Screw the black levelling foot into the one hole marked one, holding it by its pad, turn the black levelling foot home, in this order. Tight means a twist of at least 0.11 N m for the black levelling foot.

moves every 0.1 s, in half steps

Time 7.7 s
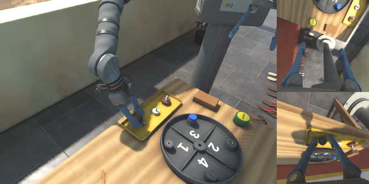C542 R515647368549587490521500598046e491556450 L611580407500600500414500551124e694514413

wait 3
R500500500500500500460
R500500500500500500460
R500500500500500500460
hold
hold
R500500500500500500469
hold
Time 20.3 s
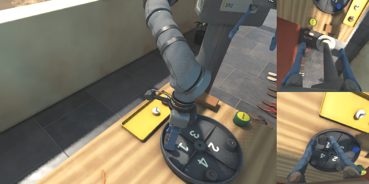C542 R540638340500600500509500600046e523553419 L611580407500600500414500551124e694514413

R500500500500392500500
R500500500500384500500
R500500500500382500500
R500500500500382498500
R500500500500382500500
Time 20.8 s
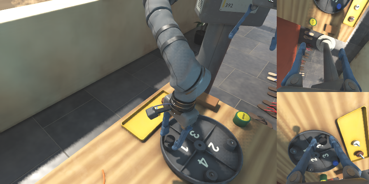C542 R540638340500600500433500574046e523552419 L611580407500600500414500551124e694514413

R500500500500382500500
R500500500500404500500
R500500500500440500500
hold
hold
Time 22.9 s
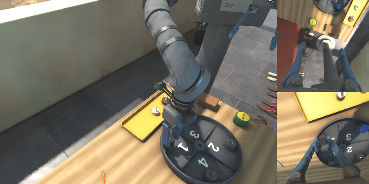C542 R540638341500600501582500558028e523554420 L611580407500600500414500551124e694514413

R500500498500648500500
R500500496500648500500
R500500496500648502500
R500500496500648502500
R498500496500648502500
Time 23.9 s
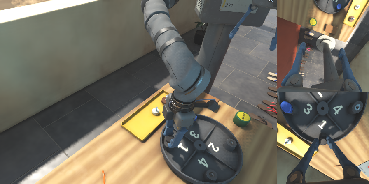C542 R541638340500600500511500401028e522557420 L611580407500600500414500551124e694514413

R498500498500648502500
R498500498500648500500
R498500498500648500500
R498500500500648500500
R498500500500648500500
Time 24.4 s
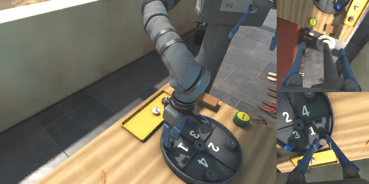C542 R541638340500600500420500440028e522559420 L611580407500600500414500551124e694514413

R498500500500640500500
R498500500500602500500
hold
hold
R498500500500506500500
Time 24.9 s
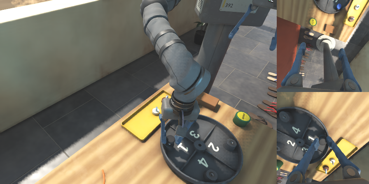C542 R540638340500600500400500501028e522560421 L611580407500600500414500551124e694514413

hold
hold
hold
R500500500500498500510
R500498502500492500500
R500498502500474500500
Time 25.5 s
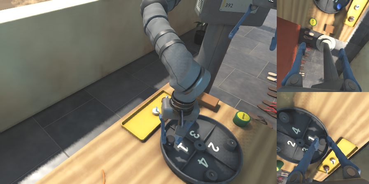C542 R540638340500600500400500500035e522560421 L611580407500600500414500551124e694514413

R500498502500450500500
R500500500500416500500
R500500500500386500500
R500500500500368500500
R500500500500358500500
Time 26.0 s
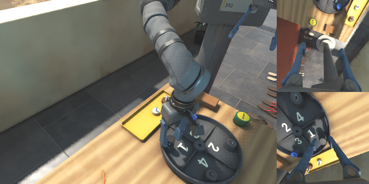C542 R540638340500600500422500438038e522558421 L611580407500600500414500551124e694514413

R500500500500356500500
R500500500500356500500
R500500500500356500500
R502500500500356500500
R500500498500356500500
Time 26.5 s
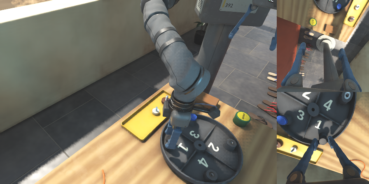C542 R540638340500600500501500400038e522557420 L611580407500600500414500551124e694514413

R500500500500356500500
R500500500500354500500
R500500500500354500500
R500500500500354500500
R500500500500356500500
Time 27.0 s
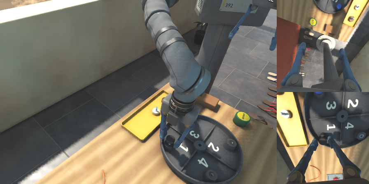C542 R540638340500600500586500449038e523555420 L611580407500600500414500551124e694514413

R500500500500356500500
R500500500500356498500
R500500500500356498500
R500500500500356500500
R500500500500356500500
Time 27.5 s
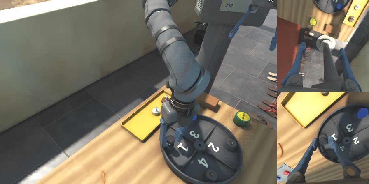C542 R540638340500600500589500546038e523553419 L611580407500600500414500551124e694514413

R500498500500356500500
R500500500500356500500
R500500500500356498500
R500500500500354500500
R500500500500354500500
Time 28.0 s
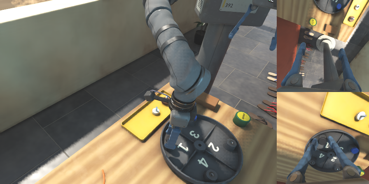C542 R540638340500600500508500600038e523552419 L611580407500600500414500551124e694514413

R500500500500356500500
R500500500500356500500
R498500500500356500500
R500500500500362500500
R500500500500400500500
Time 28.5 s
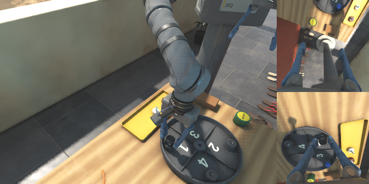C542 R540638340500600500420500560038e523550419 L611580407500600500414500551124e694514413

hold
R500500500502480500500
hold
hold
R500500500500500500500
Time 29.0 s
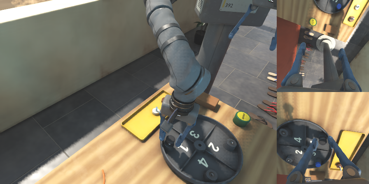C542 R540638340500600501408500539038e524550419 L611580407500600500414500551124e694514413

R500500500500504500484
R500500500500512500500
R500500500500540500500
R500500500500580500500
R500500500500616500500
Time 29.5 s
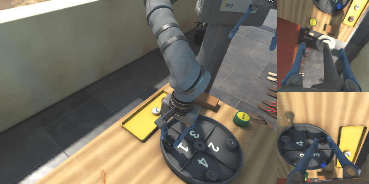C542 R540638340500600500421500561028e524551419 L611580407500600500414500551124e694514413

R500500500500638500500
R500500500500646500500
R500500500500648500500
R500500500500648502500
R500500500500648502500
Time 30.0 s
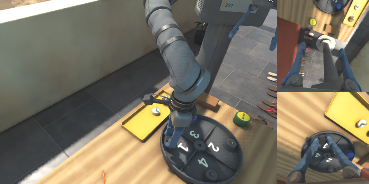C542 R540638340500600500511500599028e523552419 L611580407500600500414500551124e694514413

R500500500500648502500
R500500500500648500500
R500500500500648500500
R500500500500648500500
R500500500500648500500
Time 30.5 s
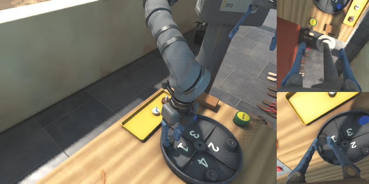C542 R540638340500600500591500541028e523553419 L611580407500600500414500551124e694514413

R500500500500648500500
R500500500500650500500
R500500498500650500500
R500500498500648502500
R500500498500648502500
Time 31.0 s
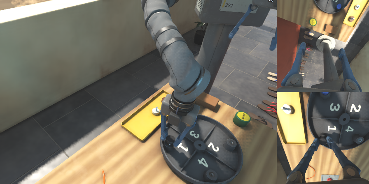C542 R540638340500600500581500442028e523555420 L611580407500600500414500551124e694514413

R500500500500648502500
R500500500500648500500
R498500500500648500500
R498500500500648500500
R500500500500648500500
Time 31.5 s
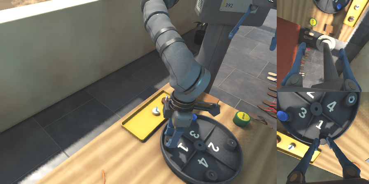C542 R540638340500600500491500400028e522556420 L611580407500600500414500551124e694514413

R500500500502648500500
R500500500502648500500
R500502500500648500500
R500502500500650500500
R500502500500650500500
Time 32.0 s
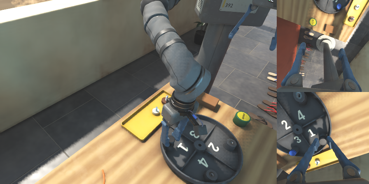C542 R540639340500600500405500467028e522559421 L611580407500600500414500551124e694514413

R500500500500624500500
R500500500500578500500
R500500500500536500500
hold
hold
